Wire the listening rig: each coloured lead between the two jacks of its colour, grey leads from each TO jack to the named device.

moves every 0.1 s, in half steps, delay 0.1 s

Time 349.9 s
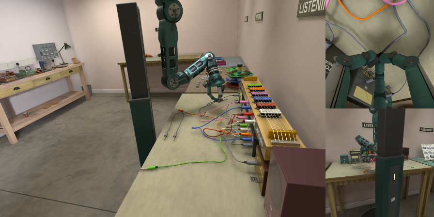C522 R573599510516599501491500600007t500483653i507504648m492505650e505565506

R532510450500528498500
R536552470498524508500
R532576484498518516500
R522572492498512516500
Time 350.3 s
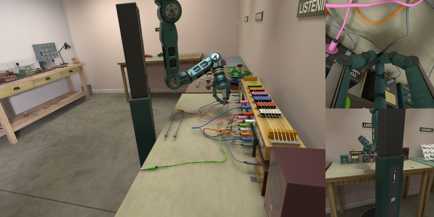C522 R580607502512599499508500600007t500483653i507504648m492505650e511565509

R514552496498508510500
R506526498
R500510500500500502500
hold
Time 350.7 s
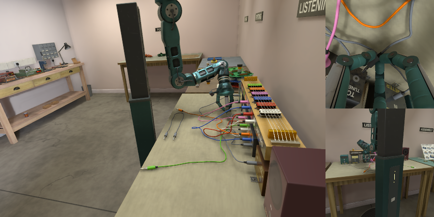C522 R581614502507600498512501599007t500483653i507504648m492505650e515565509

R500500500500500500500
hold
hold
R506478498
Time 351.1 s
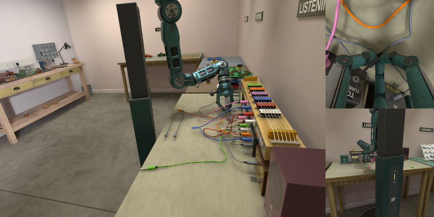C522 R581614502507600498512501599007t500483653i507504648m492505650e515565509

R514462496500500498500
R522464496
R524484494498498498500
R524518494498498498500
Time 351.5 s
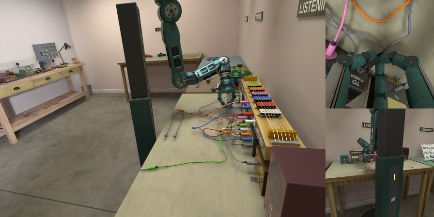C522 R585608501508600498511502599007t500483653i507504648m492505650e519565510

R522544494
R524538494500500498500
R528516492
R530500492
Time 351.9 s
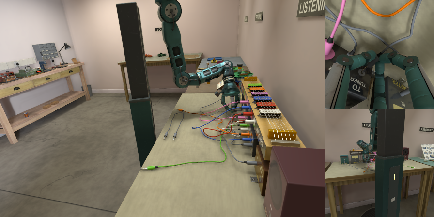C522 R590614499509600497511502599007t500483653i507504648m492505650e522565510

R526498492500500498500
R516498496
hold
hold
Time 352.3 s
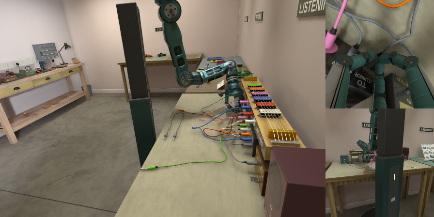C522 R594614499510600497511502599007t500482653i507504648m492505650e525564510

Rm517490488
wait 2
Rt500518491i489493493m513492491
Rt500507497i496497498m505497497
R498500500t500499500i501500500m499500500
R498500500498500496500t500499500i501501500m499501500
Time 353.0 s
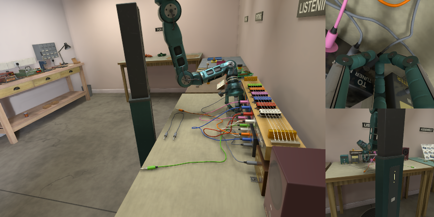C522 R594614498510599497511502599008t500481654i507504648m491505650e525564510

R498500502496500490500t500499500i502501500m498501500
R496500502492500482500t500499499i502501500m498501500
R496502502488500476500t500499499i502501500m498501500
R494506502486500472500
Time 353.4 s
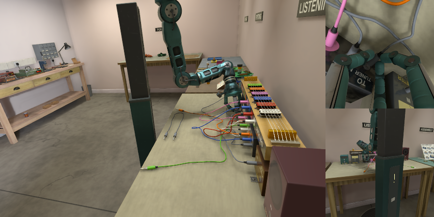C522 R594614499521597492511506599013t500479653i509505648m489506650e519565510

R494508502486500470500t500499500
R494508502488500470500i501501500
R498504502492500480500
R500502500
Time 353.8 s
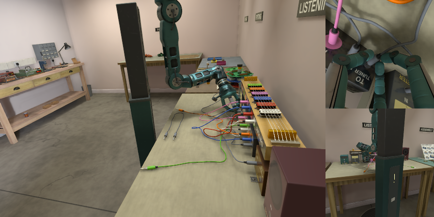C522 R593615499539591484513512598014t500479653i510506648m489507650e509565508

Ri501501501
hold
Rt500504500i506503505m498501503
R500500500500498500500t500507500i507504504m500500503
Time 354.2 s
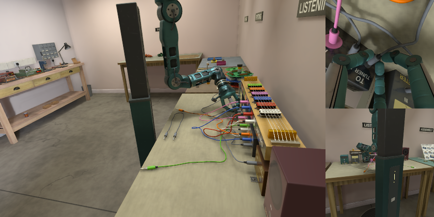C522 R593615499539590483513512598016t500479653i512507650m488507651e509565508

hold
Rt500501499m504498500
Rt500507497i494496498m506496497
Rt500516492i482490491m517490489
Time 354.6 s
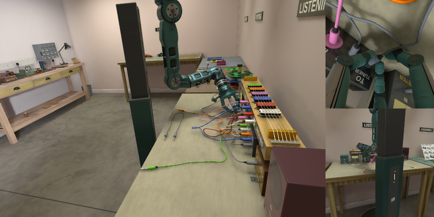C522 R593615499540590484512512598017t500482653i517510652m488507653e509565508

Rt500524487i473485483m525485481
Rt500526485i474485481m527484478
R500500500500500502500i477487483m526485480
R502500502502500504500
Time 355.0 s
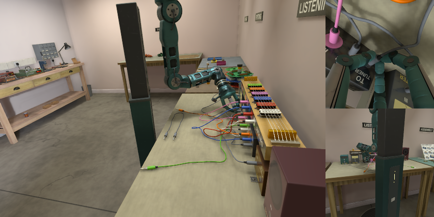C522 R593615499539590484513512598008t500483653i508505649m492505650e509565508

R506498502502500506500
R514498500502500506500
R520500498
R524500496
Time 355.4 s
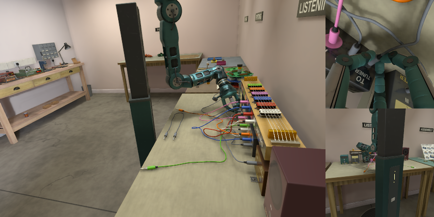C522 R594615499535592485513512598007t500482653i508505649m493504650e512565509

R528500496
R528498496
hold
hold
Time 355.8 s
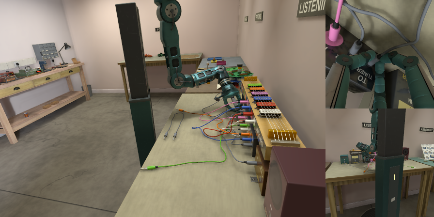C522 R596615498535592485513512599007t500482653i508505649m493504650e514565509

hold
R516498498
R520500496
R520498496
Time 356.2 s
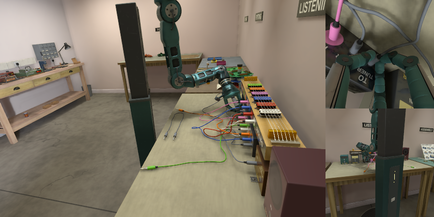C522 R597615498535592485513512599007t500482653i508505649m493504650e515565510

hold
hold
Rt500524487i482490487m521488484
Rt500513493i493496495m509495493
Rt500500498i506504502m494504501
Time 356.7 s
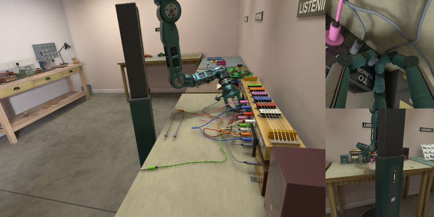C522 R597615498535592485513512599007t500482653i508505649m493504650e515565510

Rt500496499i511506503m488507502
Rt500496500i511507504m487508504
Rt500497500i508505502m485509504
Ri503502501m483510505
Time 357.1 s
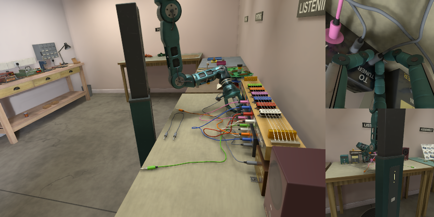C522 R597615498536592485512512599019t500478652i518511652m491505649e515565510

Rm482511505
R510498500t500501500i499499500m481511505
R502496502500502500500m480512506
R498494504500502502500m480512505
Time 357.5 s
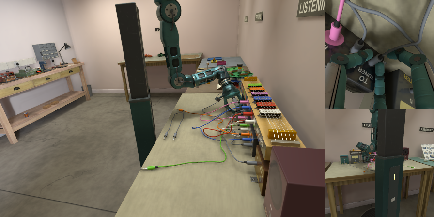C522 R596615497536592485512512599025t500478652i520512653m486508650e514565509

R498488504m482511505
R498472504500500502500
R494448502498500500500
R490424504498502496500m496502501
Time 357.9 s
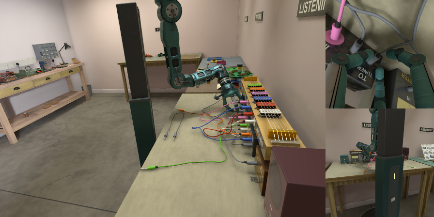C522 R595611499534593485512512599036t500478652i519511653m470517655e513565509

R480412506498504494500m501499500
R468432514506512494500m509495498
R452472524516520498500m512493497
R448508534528530492500
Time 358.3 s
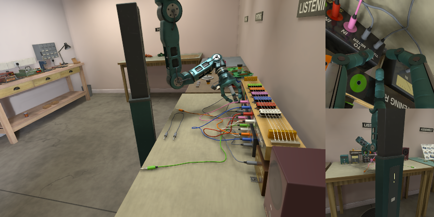C522 R590597501537592485518509598034t500478652i519511653m472516655e511565509

R456528536540538480500
R466526536548546472500m503498499
R472516534552550472500
R478504532552554474500
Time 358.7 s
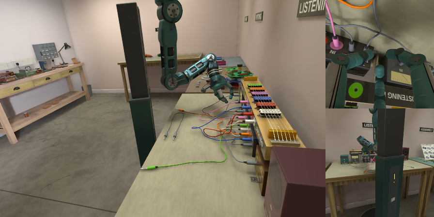C522 R582601509548588499543478587028t500478652i519511653m480511652e500565505

R480502530552558478500
R482500530550560484500
R482500532548562490500
R484500532548564494500
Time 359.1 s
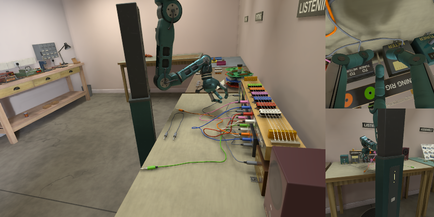C522 R578601515562578506566444550028t500478652i519511653m481511652e493563503

R482500530546564500500
R484498530544566504500
R482500530542566510500
R484500530540566516500
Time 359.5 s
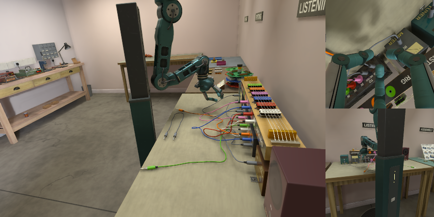C522 R575601522563577501577437496028t500478652i519511653m481511652e491563503

R484498530540566520500
R486498532538566524500
R486498532536564530500
R484498532532562536500
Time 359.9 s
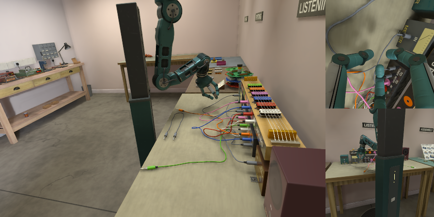C522 R571601527553585496573453451028t500478652i519511653m481511652e493564504

R484498534530562540500
R482500536526562542500
R482500538522560544500
R480500538520564540500
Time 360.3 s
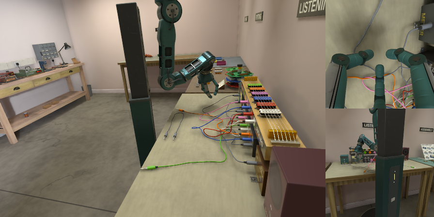C522 R567601535526596498551484415028t500478652i519511653m481511652e501565506

R480498538516570528500
R476500536512576516500
R476500536510578512500
R478500534508576510500
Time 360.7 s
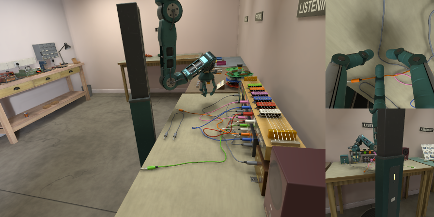C522 R562601544505600503499503400028t500478652i519511653m481511652e499565505

R480498532508570510500
R484500528506558508500
R488500522506544506500
R494498514504528504500
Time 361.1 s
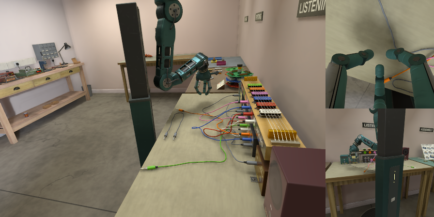C522 R558601550500600506454506411028t500478652i519511653m481511652e495564500

hold
R498500500
hold
hold
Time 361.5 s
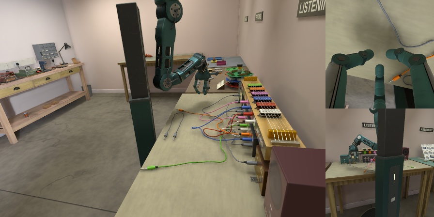C522 R558601551499600508447506415028t500478652i519511653m481511652e495563499

hold
B499500500
B492500496
B479500488
B464501479
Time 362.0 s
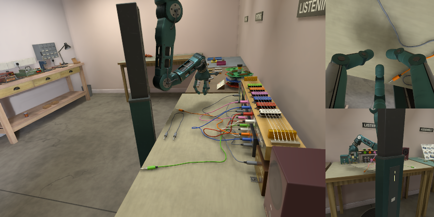C522 R557601551499600508447506416028t500478652i519511653m481511652e491563499

B451501472
B442502469
B437502466
B438502466
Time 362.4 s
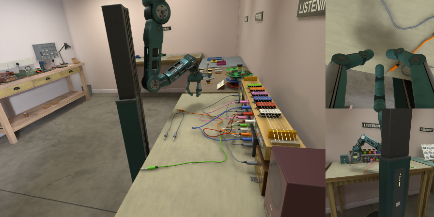C522 R539601544500600508440506420028t500478652i519511653m481511652e468563498

B444502470
B453501475
B465501482
B481500490
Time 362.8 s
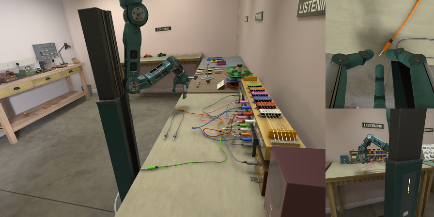C522 R519601540501600508434506425028t500478652i519511653m481511652e447563499

hold
hold
hold
hold
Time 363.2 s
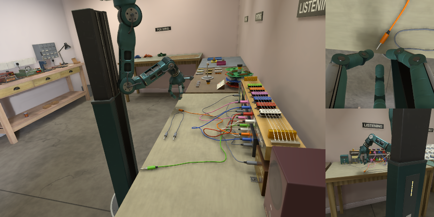C522 R517601539501600508433506426028t500478652i519511653m481511652e446563500

hold
R494498501
hold
hold
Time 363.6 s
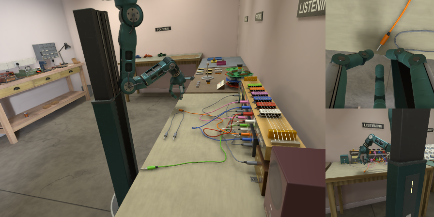C522 R517601539501600508433506426028t500478652i519511653m481511652e446563500

hold
R505524493500496500500
R508550486500490500500
R510582478500484500500
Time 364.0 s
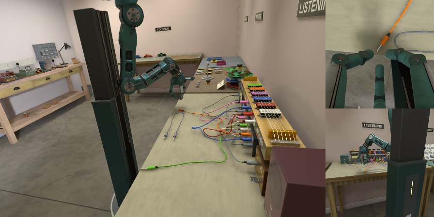C522 R518604539500600508434506425028t500478652i519511653m481511652e445563500

R515596473500482500500
R512584479500488500500
R508554490500494498500
R502526498
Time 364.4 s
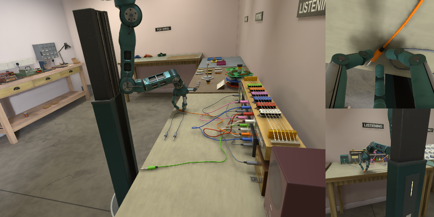C522 R520621534499600508442506419028t500478652i519511653m481511652e446564503

hold
hold
R496502501t500503500i500500501m502499500
Rt500505500i498499501m504498500
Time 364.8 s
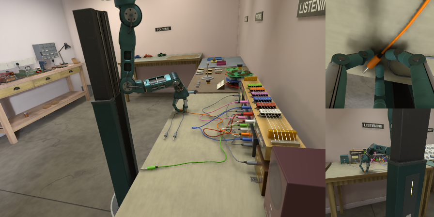C522 R521622534501600507442506419027t500478652i518510651m481511652e445564503

R496504501i497498501
R496506501t500505500m504498500
R496508503t500505500i497498501m504498500
R496510503t500499500i497498501m504498500
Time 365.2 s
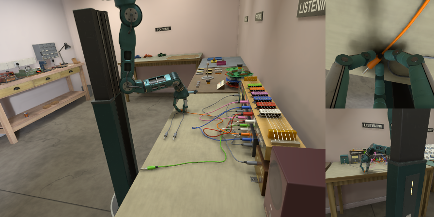C522 R521622534501600507442506419019t500483653i516509652m485509652e445564503

Rt500499500m499500500
R496512503i496498500
Ri496498501
hold
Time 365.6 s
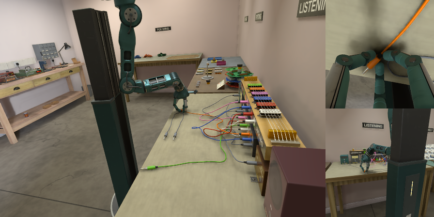C522 R521622534501600507442506419017t500482653i514508652m485509652e446564503

Rt500502499i501500500
Rt500509496i493496496m509495496
Rt500517492i484491490m518490490
R494506503t500521489i478487485m523487485
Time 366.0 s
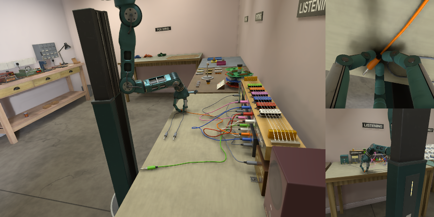C522 R521623534501600507442506419014t500484652i511506651m486508651e446564503

R494488503501498504500i480488486
R498468500503494504500i483490488m519489487
R511436494500484502500
R522418486498470500500
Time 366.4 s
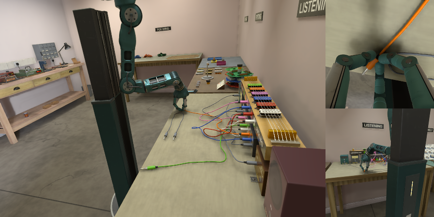C522 R520619534499600508445506417006t500483653i506503648m491505649e447564504

R535420479494448501500
R545436469492432501500
R552448464491424496500
R549456460491426485500
